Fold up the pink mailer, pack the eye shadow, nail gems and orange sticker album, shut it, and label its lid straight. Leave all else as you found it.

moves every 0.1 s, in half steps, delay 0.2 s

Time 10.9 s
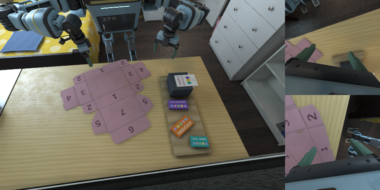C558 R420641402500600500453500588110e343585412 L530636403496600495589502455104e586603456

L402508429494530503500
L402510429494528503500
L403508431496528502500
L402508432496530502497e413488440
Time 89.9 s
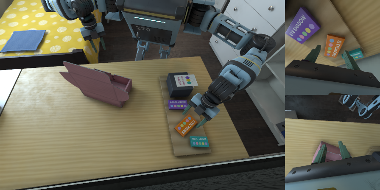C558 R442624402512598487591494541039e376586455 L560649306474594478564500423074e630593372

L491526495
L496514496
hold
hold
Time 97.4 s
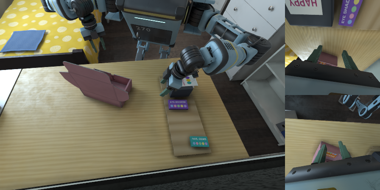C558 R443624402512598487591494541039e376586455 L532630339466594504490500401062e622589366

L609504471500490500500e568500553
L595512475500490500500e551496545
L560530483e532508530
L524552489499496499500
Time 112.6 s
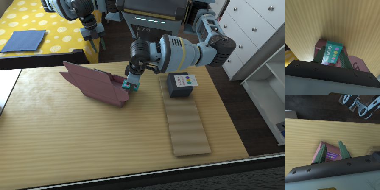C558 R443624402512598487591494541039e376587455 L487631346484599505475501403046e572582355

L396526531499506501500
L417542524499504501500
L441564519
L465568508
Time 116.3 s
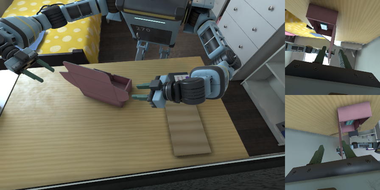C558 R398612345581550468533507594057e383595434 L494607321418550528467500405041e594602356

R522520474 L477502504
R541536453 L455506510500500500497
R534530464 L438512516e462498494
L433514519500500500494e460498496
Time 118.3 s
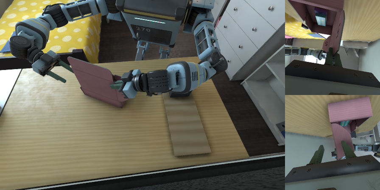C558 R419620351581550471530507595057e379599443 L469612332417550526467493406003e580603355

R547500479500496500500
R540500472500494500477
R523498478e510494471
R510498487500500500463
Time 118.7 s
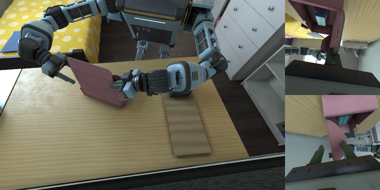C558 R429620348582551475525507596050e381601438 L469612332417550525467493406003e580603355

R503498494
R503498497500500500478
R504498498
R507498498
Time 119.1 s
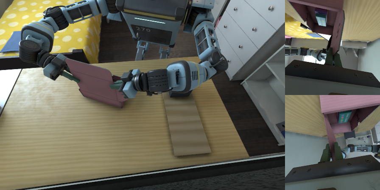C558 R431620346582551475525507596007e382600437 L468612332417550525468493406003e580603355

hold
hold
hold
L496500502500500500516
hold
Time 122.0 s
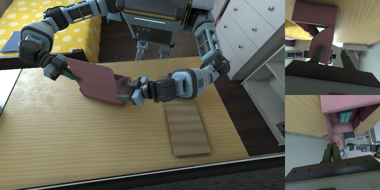C558 R431620346583551476524507597007e382600436 L474619331418550528464493407056e583608356

L456498500500504500478
L474498498
L489500500500500500460e490492499
L493498499500500500472
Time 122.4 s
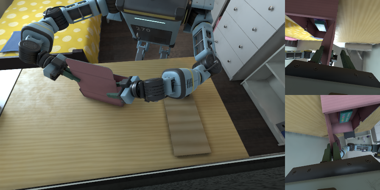C558 R431620346583551475525507597006e382600436 L467619332420551531460493408040e575607355

L493498499499498501475
L492498500
L493500502501500501500
hold
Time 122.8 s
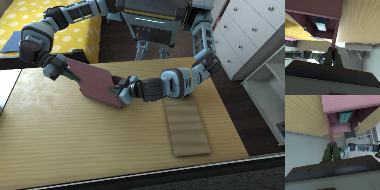C558 R431619346582550474526507596006e382600437 L466619332419551531461493408006e575606355

hold
hold
Le501490499
Le504474496
Le505462494
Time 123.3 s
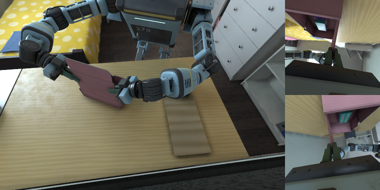C558 R431620346582550474526507596006e382600437 L466620332419550531460493408006e575606355

Le505458494
Le504458496
Le504458498
L494496503e497458497
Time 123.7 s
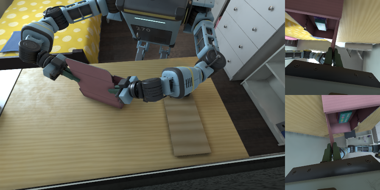C558 R431620346582550474526507596006e382600437 L466620332419550531460493408006e577598354

Le496460499
Le494462500
L494498500
hold
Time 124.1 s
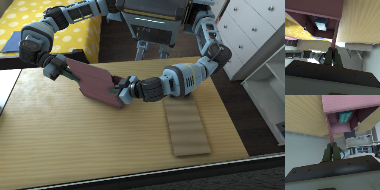C558 R431620346583550475526507596006e382600437 L466620332419550531461494408006e577590354

hold
R510502504490502505500 L495500506489502503500
R513502507480504506500 L496500510480504506500e514512500
R515504514472502509500 L499502518472504509500e525512499
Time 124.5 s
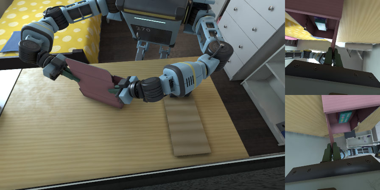C558 R431620346582550474526507596006e381600438 L466620332419550531460493408006e578589354

R516506518468500511500 L501504525466502512500e535502500
R518508522465500514500 L502508530464502512500
R516512524465500514500 L502510530464502512500
R518514522465500514500 L501512528464502512500
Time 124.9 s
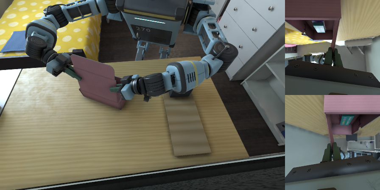C558 R432620349578550464526526593006e379601445 L467620335416550522461474412006e584590354

R516514521465500514500 L501514528464502512500
R516516521465498514500 L502516527465502511500e517488502
R515518519465498514500 L501518525465504511500e511482502
R513520518466500512500 L499520524466504512500e509476503
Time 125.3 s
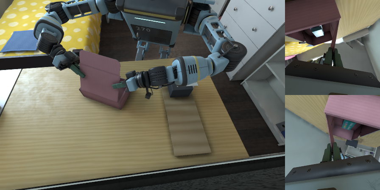C558 R434623355573546449522555581006e376602459 L469623340411545508466445424006e593589355

R513520515471500511514 L498518520471502511500e496466502
R512512508483498506500 L498512514482502505500
R507506501
R501502499 L496504502
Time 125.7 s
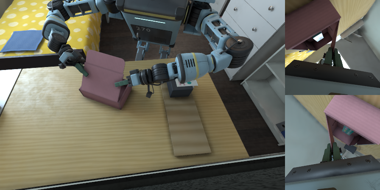C558 R436626358570539440517572567010e375603465 L470626344408538499470428438006e595584356

R497500503500502500510
R477492519499504499500
R456484538500506494511
R449474548505512494500
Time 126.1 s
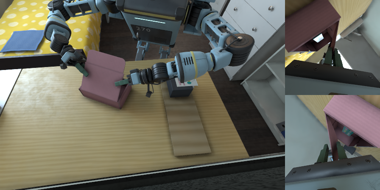C558 R436627359569538439517574565031e375602468 L470626345407538499471426440006e594582356

R455472548516516498512 L499504499499500499500
R469472536526520502500 L497506503493500502500
R482474525534522505500 L499510504489500503500
R489474520541524506511 L499512507486502503500
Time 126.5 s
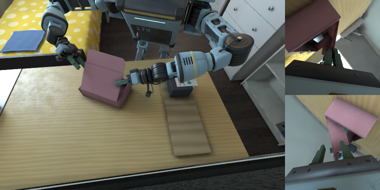C558 R426621369564542435525569568054e375595481 L470627345407537499471425440006e593580356

R492472520547526509500 L502514507483502503500
R501472517548528513503 L503514506483500503500e465448508
R513470512547526520500 L502514504483500503500e465454508
R533470506545520528500e501494385 L502512504486500503500e473472505
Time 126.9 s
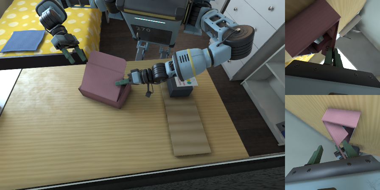C558 R423616373551562440534550580065e375593480 L470628346406533496474419448006e589573356

R554472496542512537500e514480351 Le487490502
R569476485535508541503
R579484478528506540500 L500502497500500497500
R583496471522506535500
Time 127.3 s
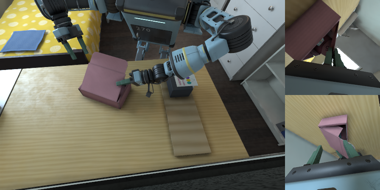C558 R431609374522589460538530588071e377590448 L470630347405530493477414456006e584567357

R584508464516504529500e571468372
R580516465512502522503e568454405
R566520477508502515500e555452439 Le497496500
R544516489503502511500e536466465
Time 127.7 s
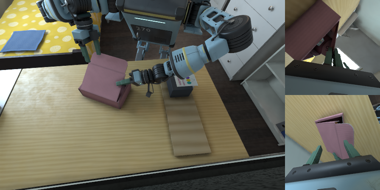C558 R449609367498596473534526590074e392581420 L470630347405530493476414456006e584567358

R520514497
R504502498
hold
hold
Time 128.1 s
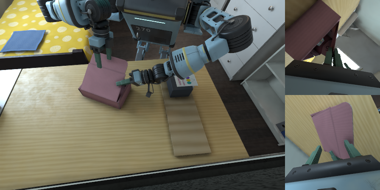C558 R457611364490597476534526590074e397577415 L470630347405530493476414456006e584567358

hold
R496508504 Le504504498
R490518510500502500503 L500504500499500499500
R496532516 Le504506498
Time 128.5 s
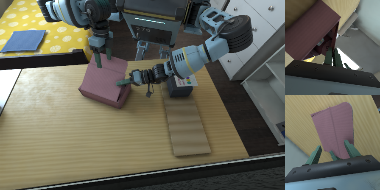C558 R456612365491597476534526591074e396577416 L470630347405530493476414456006e585567357

R503542517500500500503
R502550510
R499552501500500500503
R493552487
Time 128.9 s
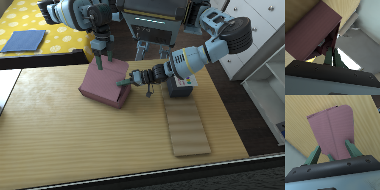C558 R456618367491596475534526590079e395580417 L471631348405531493475413457006e585568357

R489548476501500501496 L500492497
R488538472 L500492500503500503500
R486526471499500501494
R486516474
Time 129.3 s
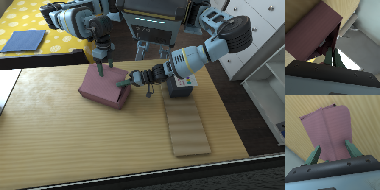C558 R455628364491597477534525591079e394587416 L471631347405531491475413457006e584567357

R491506478499500501497
R494504486
R498504493497500500496 L499498507499502501500
R500510500 L500504508492502503500e506510497
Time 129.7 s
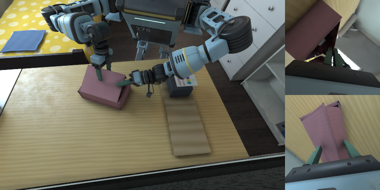C558 R453630360491597477534524591072e395588416 L471631347405531491476414456006e584567357

R500516503497502500494 L500510511485504508500
R502518504 L500514511482504508500e504528493
R503520506499500501497 L500516511483504506500e504528493
L500518511490504502500e501516496
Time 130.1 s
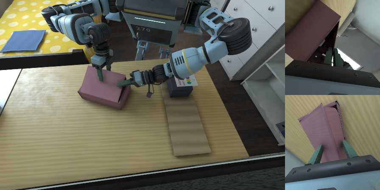C558 R453632361491597476535526590064e394589416 L471631347404525488481409464006e585570357

R501520501 Le497512497
R500520500501500501507
hold
hold
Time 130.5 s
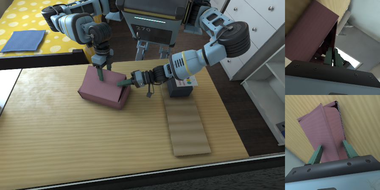C558 R454632362491597476534526590065e394588417 L471631347403522486483407468007e585572356

hold
hold
R498510496504502498500 L500506503504504493500e511506500
R497500494508502497490 L500496497508504491500e525516499
R497494492508502497500 L500492497508504494500
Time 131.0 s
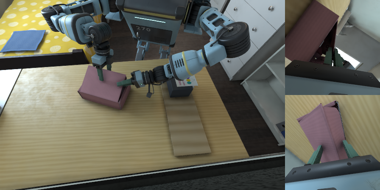C558 R454632362491597476534525590066e394589416 L471631347403522487483407467007e586573356

R497492492507502498500 L500490497
R497496494
R497500497501500499500
R499500499501500499496
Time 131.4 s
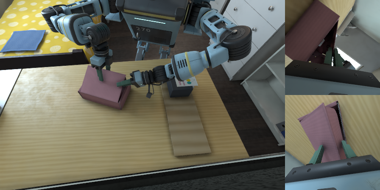C558 R453631360492598481535521591058e395588415 L471631346404527490479410462006e589574356

hold
hold
R499508501493500502500 L502502504492502503500
R500514503489500503500 L503508506485502505500
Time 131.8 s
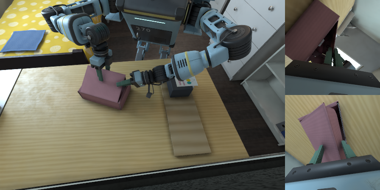C558 R453631360492598481535521591057e395588415 L471630346404527490479410462006e589574356

R499518504487500505500 L502510507482502505500
R499518504487502505500e490504510 L502510507482502505500
R500512503492502503500e495500506 L503506506e500510497
L503502503e504510498
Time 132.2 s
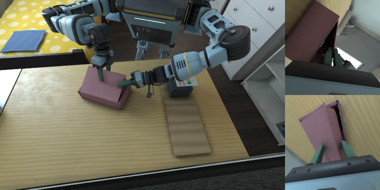C558 R453633361490596474534528590057e394589416 L471632347404523488481407469006e588575356

L501500501497500500500e503504500
L501500501e503502500
R497502500501500499500 Le503502500
hold
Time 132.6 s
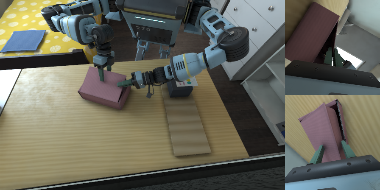C558 R453634361488594469534533588057e394589417 L471633347403522487482405474006e587576356

hold
L503500500499502501512
hold
R500502500
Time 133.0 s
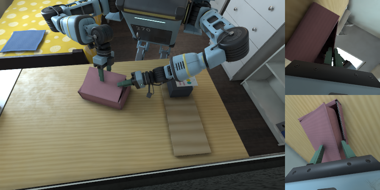C558 R453634361489595470533532589057e394589417 L471633348403522486482405474007e588576355

R500502500
L504496501
L531492505e543508504
L565484509500500500503e581506513
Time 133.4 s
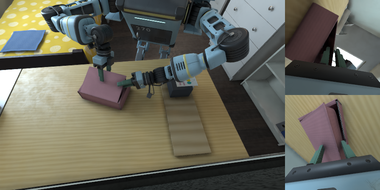C558 R453634361489595470534532589056e394589417 L472633348403521487482405474019e588576356

L588480512
L585482512
L551490507
L517498502
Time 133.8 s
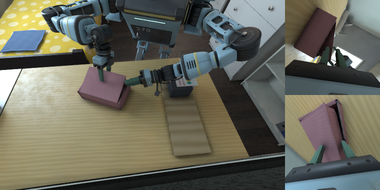C558 R453634361489595470534532588056e393590417 L486630350403521487483405474022e607577360

hold
R500502500501500499506
R503502503504492498500 L500500500
R504504507511486497513
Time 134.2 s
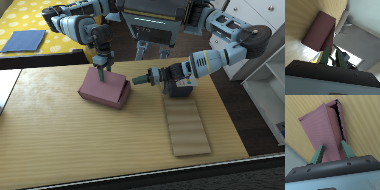C558 R453634361489595470534532588056e394590417 L490629350403521487482405474022e610577361

R505502510518490495500
R506502511524496492510
R508510515525500491500
R506516517527500489508
